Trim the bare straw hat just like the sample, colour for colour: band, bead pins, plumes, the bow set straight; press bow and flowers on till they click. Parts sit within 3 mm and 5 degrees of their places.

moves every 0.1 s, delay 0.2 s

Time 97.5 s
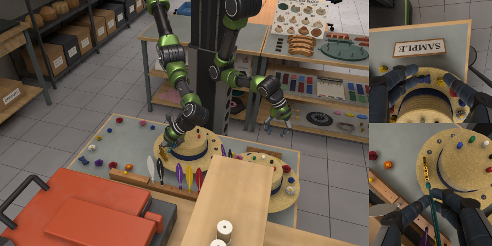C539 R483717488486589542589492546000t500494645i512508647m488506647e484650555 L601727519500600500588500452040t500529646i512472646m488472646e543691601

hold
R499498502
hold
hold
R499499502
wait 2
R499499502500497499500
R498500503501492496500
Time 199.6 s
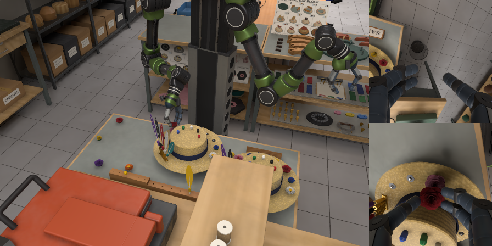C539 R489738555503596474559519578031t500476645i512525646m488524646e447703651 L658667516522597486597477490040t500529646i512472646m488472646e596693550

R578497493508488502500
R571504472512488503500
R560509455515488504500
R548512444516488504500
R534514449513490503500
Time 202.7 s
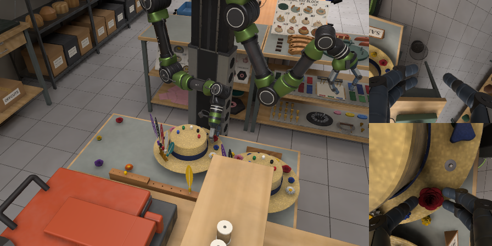C539 R533748537501600500535500594039t500472645i512528646m488527646e478703616 L658667516522597486597477490040t500529646i512472646m488472646e596693550

R500489501
hold
Ri500502500
hold
R499499501
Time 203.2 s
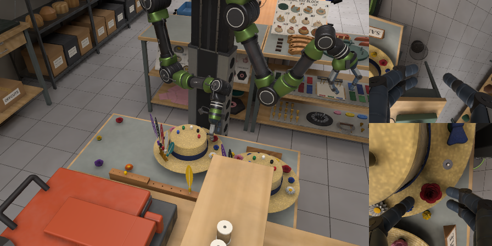C539 R533744537501600500535500594051t500465645i512534646m488533646e479702615 L658667516522597486597477490040t500529646i512472646m488472646e596693550

hold
R499498501 L499498501
R499493501e501493499 L499493501e500494499
R500486501e501486499 L499485501e500486499
R500477501e502478498 L500476502e501478499
R500470501e502474498 L500469502e503472498
R499467501e502472498 L500466502e504470497
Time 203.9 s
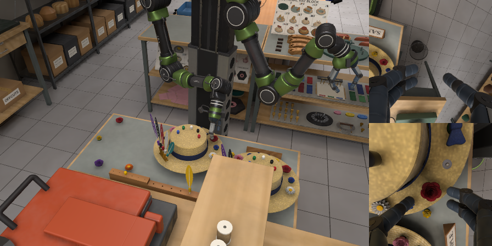C539 R533740537501600500535500594051t500465645i512534646m488533646e479699615 L658663516522597486597477490040t500529646i512472646m488472646e596689549

R499468501e502472498 L499468502e502470498
R499471501e501472499 L499471502e500472499
R500472502e501472499 L499473501e499473500
R500471502e502472499 L499472501e500472499
R500472502e501472499 L499472501e500473499
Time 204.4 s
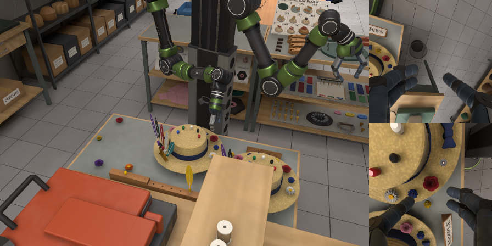C539 R532728537501600500535500594051t500465645i512534646m488533646e479688615 L658651516522597486597477490040t500529646i512472646m488472646e597677549

R499473501e501472499 L499473502e500473500
R499473501e501472499 L500472502e500473500
R499473501e501472499 L500472502e499473500
R499473501e501472499 L500472501e499473500
R500477501e501472499 L499476501e496475502
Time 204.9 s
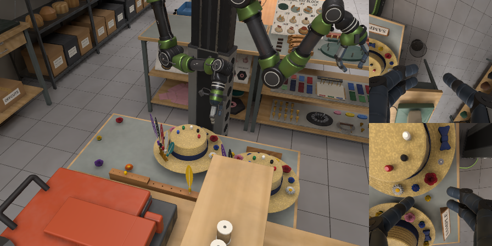C539 R533716537501600500535500594051t500465645i512534646m488533646e479676615 L658639516522597486597477490040t500529646i512472646m488472646e597666549

R500483501e501477499 L499483501e495480503
hold
L499496502
hold
hold
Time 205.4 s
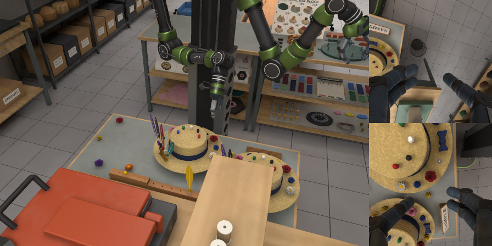C539 R533710537501600500535500594051t500465645i512534646m488533646e479668615 L658633516522597486597477490040t500529646i512472646m488472646e596659550

R490501505501502500500
R478505510501505500500
R460511518501510501500
R445516525501513501500
R434520530502516501500
R428521533502518500500
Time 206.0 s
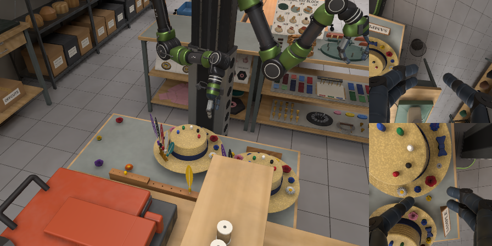C539 R525712540500600501541499591051t500465645i512534646m488533646e473670621 L658633516522597486597477490040t500529646i512472646m488472646e596659550

R425522533502519501500
R425522534502519501500
R424523534502519502500
R425523534502519502500
R424523534502519502500
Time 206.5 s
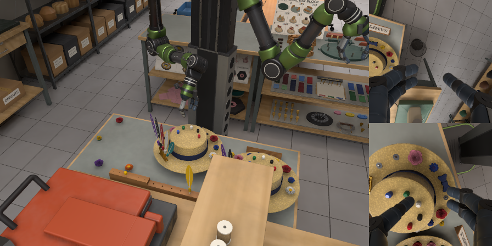C539 R495721553501600504563497578051t500465645i512534646m488533646e458671639 L658633516522597486597477490040t500529646i512472646m488472646e596659550

R424523534502519502500
R424523534502519502500
R425523534502519502500
R425523533502519503500
R425523533502519503500 L500499501
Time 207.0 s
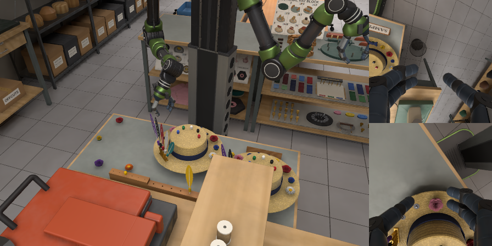C539 R464731567501600507582496557051t500465645i512534646m488533646e456668658 L658633517522597486597477490040t500529646i512472646m488472646e596659550

R424523533502519503500
R424523534502519503500
R423523534501519504500
R424523533502519504500
R426523532502518504500
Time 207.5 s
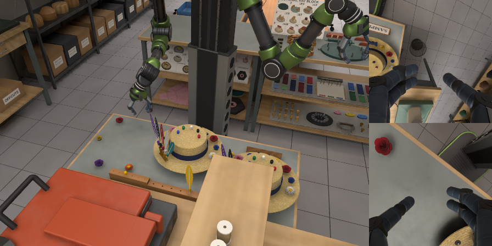C539 R433740580501600510594496533052t500465645i512534646m488533646e471666662 L658633517522597486597477490040t500529646i512472646m488472646e596659550

R431522529502516504500
R448521523501512503500
R466520514501508503500
R483514507
R492508503
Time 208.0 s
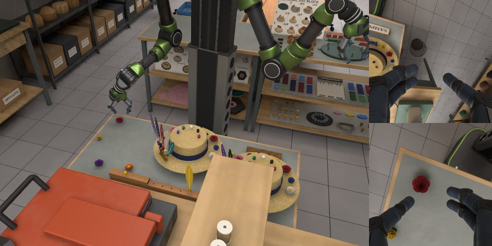C539 R406750592500599512599499510052t500465645i512534646m488533646e477669650 L658633516522597486597477490040t500529646i512472646m488472646e596659550

hold
hold
R499500500500500500500
hold
R500504500
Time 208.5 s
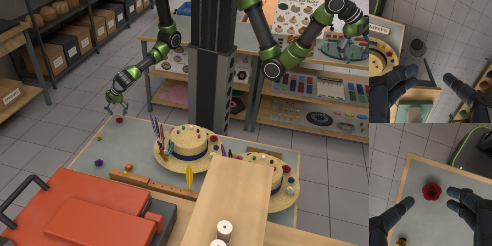C539 R403753593499599512600500508052t500465645i512534646m488533646e476669648 L658633516522597486597477490040t500529646i512472646m488472646e596659550

R500511501
R500518501
R500523501
R500525501t500505500i500496500m500495500
R500524500
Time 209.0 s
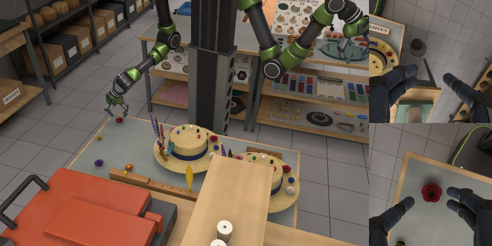C539 R404757593499599513600500508052t500465645i512534646m488533646e475670647 L658633516522597486597477490040t500529646i512472646m488472646e596659550

R500518500i500496500
R500510501t500505500i500496500m500495500
R500504501t500505500i500496500m500495500
Rt500505500i500496500
Rt500505500i500496500m500495500
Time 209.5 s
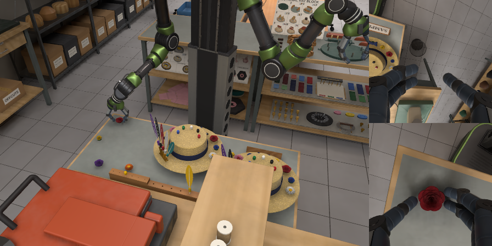C539 R404764593499599513600500508038t500472645i512529646m488527646e473670645 L658633516522597486597477490040t500529646i512472646m488472646e596659550

Rt500499500i500496500m500501500
Rt500503499i500499500m500498499
Rt500509497i500494499m500493498
Rt500516495i500490498m500488497
Rt500516495i500488497m500488497
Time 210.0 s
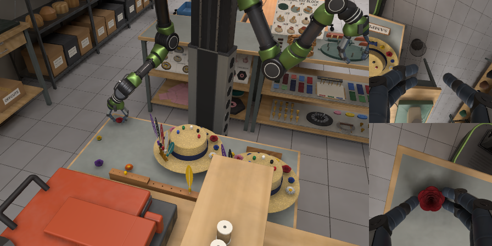C539 R404764593499599512600500508035t500474645i512526646m488525646e473670645 L658633516522597486597477490040t500529646i512472646m488472646e596659550

R500499501m500487497
R500491501i500487496
R501483500499499499500
R509474494499494499500
R520470486499486499500
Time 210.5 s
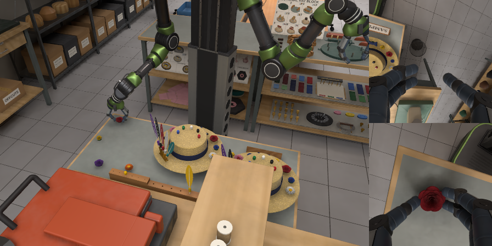C539 R404762593499599512600500508032t500476645i512526646m488525646e474670646 L658633516522597486597477490040t500529646i512472646m488472646e596659550

R537473473498475499500
R550479464498467499500
R560484458498461499500
R563486455498459499500
R564487455498458498500
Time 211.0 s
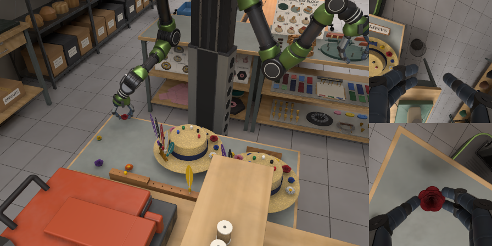C539 R419752582496599510591500541032t500476645i512526646m488524646e474668656 L658633516522597486597477490040t500529646i512472646m488472646e596659550

R563487454498457498500
R564487454499457499500
R564487453499457500500
R564486453499458500500
R564486454500458500500
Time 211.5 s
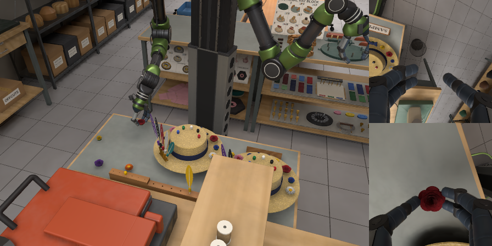C539 R445746563491599505552500586032t500476645i512526646m488524646e463668658 L658633516522597486597477490040t500529646i512472646m488472646e596659550

R561487456500460500500
R556489460500463501500
R541497470500472500500
R527504481500482500500
R513507491500491499500
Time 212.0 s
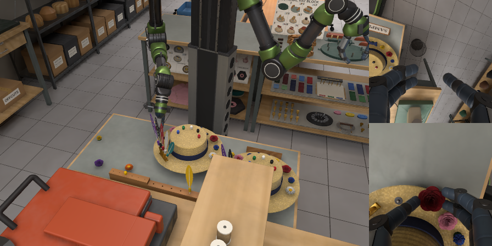C539 R469742545487599500500500600032t500476645i512526646m488524646e459670646 L658633516522597486597477490040t500529646i512472646m488472646e596659550

hold
hold
hold
R499500501
hold
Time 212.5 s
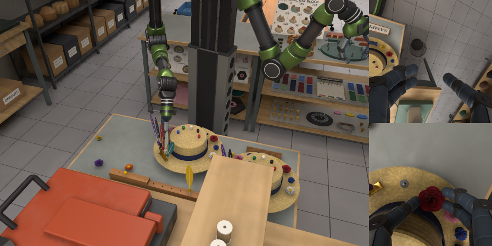C539 R472743543488599499492500600032t500476645i512526646m488524646e460671644 L658633516522597486597477490040t500529646i512472646m488472646e596659550

R499504501
R500511502
R500517502
R500518502
R500515502
R500511501
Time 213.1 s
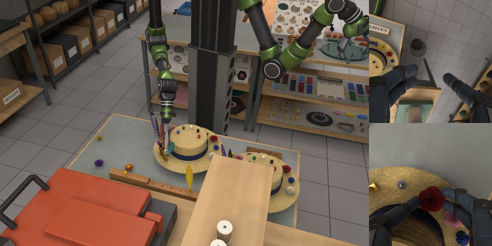C539 R472748543488599499492500600032t500476645i512526646m488524646e460671643 L658633516522597486597477490040t500529646i512472646m488472646e596659550

R500508501
R500506501
hold
R499504502
hold
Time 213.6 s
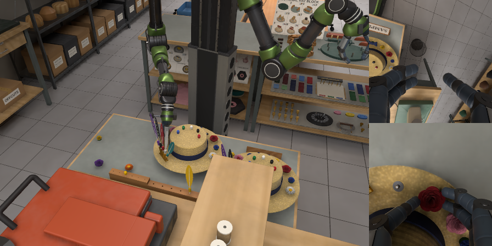C539 R472751543488599499492500600032t500476645i512526646m488524646e460671642 L658633517522597486597477490040t500529646i512472646m488472646e596659550

hold
R499503502t500507498i500494498m500494498
R499502502t500499500i500499500m500499500
R499501502t500499500i500501500m500501500
R499498502
R499489501t500499500i500502500m500502500
R497479502499501502500
R489476506494507507500i500501500
R478480511488514512500t500501500i500499500
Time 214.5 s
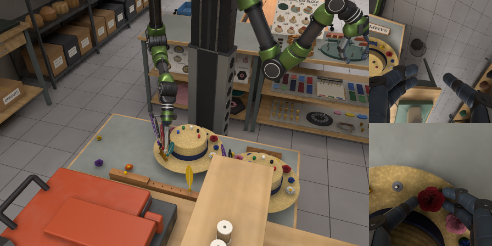C539 R472749543488599499492500600037t500473645i512527646m488526646e460671643 L658633516522597486597477490040t500529646i512472646m488472646e596659550

R461492517482521516500t500499500m500501500
R445502518479523516500i500500501
R431508519481520511500
R422508517486516505500
R417507517492514500500
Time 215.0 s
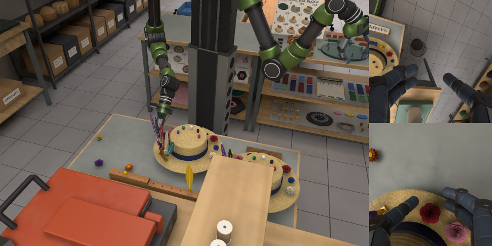C539 R458744547469594485513520597038t500472645i512528646m488527646e457669654 L658633517522597486597477490040t500529646i512472646m488472646e596659550

R415505516496514497500t500499501
R413504514498518494500
R412504512500523492500
R410504508505527491500
R410505506510528490500
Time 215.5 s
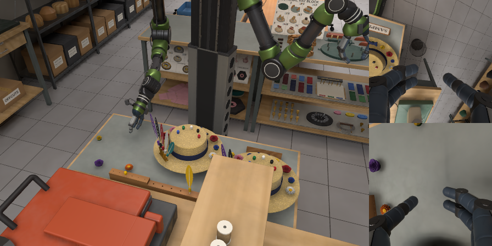C539 R425747554468593484535528590040t500471646i512528647m488528646e469669655 L658633517522597486597477490040t500529646i512472646m488472646e596659550

R413506503516526490500
R420507502518522491500
R439510500516515493500
R460512501511509496500
R480510501
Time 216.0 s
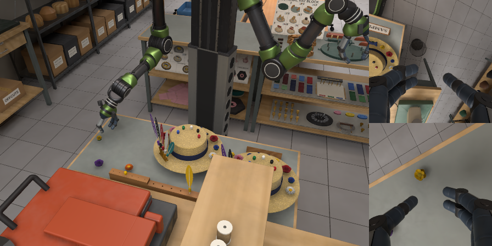C539 R390750556480597509567507574040t500471646i512528647m488527646e459671629 L658633516522597486597477490040t500529646i512472646m488472646e596659550

R492505502
hold
hold
R499500500500500500500
R499500500
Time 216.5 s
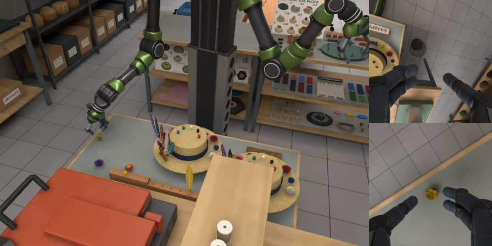C539 R383753556483597517571500570040t500471646i512528647m488528646e455671624 L658633516522597486597477490040t500529646i512472646m488472646e596659550

R499504500
R501510501
R501517501
R501523501
R500524501t500506500i500495500m500496501
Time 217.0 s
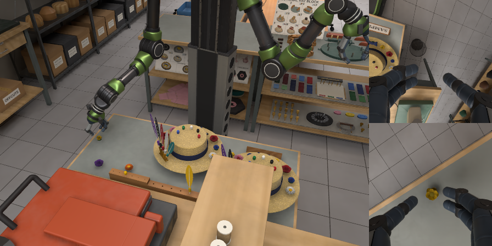C539 R383755556483597517571500570040t500471646i512528647m488527646e454671623 L658633516522597486597477490040t500529646i512472646m488472646e596659550

R500523501
R500517501t500506500i500495500m500495500
Rt500506500i500495500m500494500
Rt500506500i500495500m500494500
R500501501t500506500i500495500m500495500
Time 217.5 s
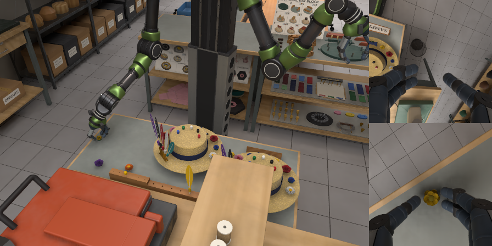C539 R384764556483597518571500570029t500477646i512523647m488523647e452670619 L658633516522597486597477490040t500529646i512472646m488472646e596659550

Rt500506500i500495500m500494500
Rt500501500i500500499m500494500
Rt500505498i500496499m500497499
Rt500511495i500491497m500493497
Rt500517493i500487496m500489495
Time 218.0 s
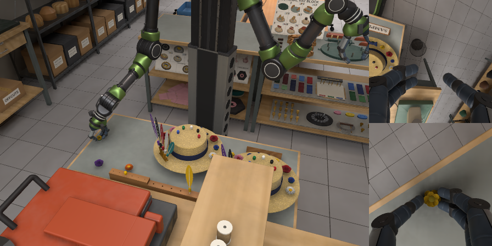C539 R384764556483597517571500570022t500481647i512520647m488518648e452670619 L658633516522597486597477490040t500529646i512472646m488472646e596659550

Rt500517493i500486495m500487495
R499498501i500485495
R500490501
R502480502500500499500
R515472503499499497500
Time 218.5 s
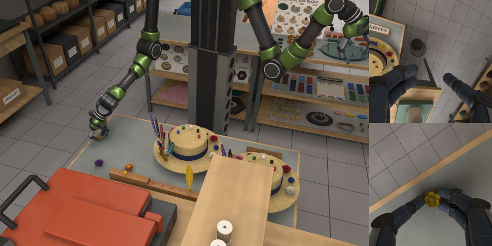C539 R384764555483597517571500570019t500483645i512520647m488518646e452670619 L658633516522597486597477490040t500529646i512472646m488472646e596659550

R532469504499497495500
R553473506497494492500
R569478507497492489500
R579482508496492487500
R582484507496491487500
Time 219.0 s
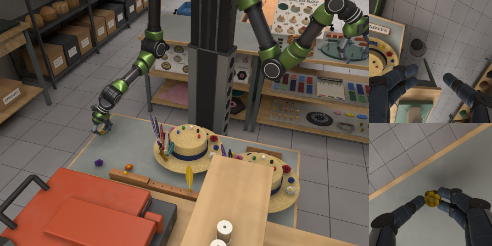C539 R395754556488598515568497573019t500483645i512520647m488517646e461672631 L658633516522597486597477490040t500529646i512472646m488472646e596659550

R583485507495491487500
R583485507494491488500
R584486508493491490500
R585487507492490493500
R585488506490489498500
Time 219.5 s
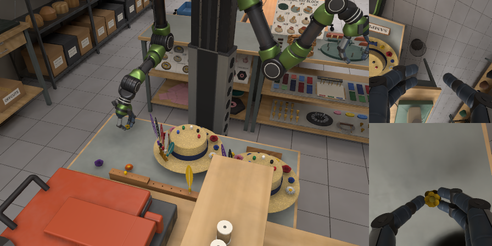C539 R429747559503600508558492581019t500483645i512520647m488517646e468670649 L658633516522597486597477490040t500529646i512472646m488472646e596659550

R585489505489488502500
R583491504488488506500
R580492503488488508500
R578493502487489510500
R578493501487489512500
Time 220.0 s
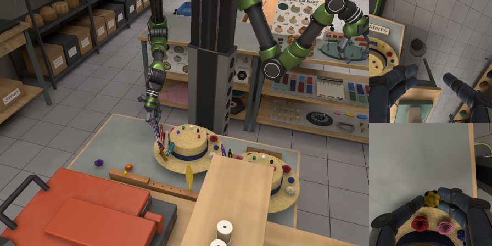C539 R464742560500600495544505590019t500483645i512520647m488517646e455667662 L658633517522597486597477490040t500529646i512472646m488472646e596659550

R581494499489489513500
R584495496492488514500
R585496491499489512500
R582498485508491510500
R573501479516495507500
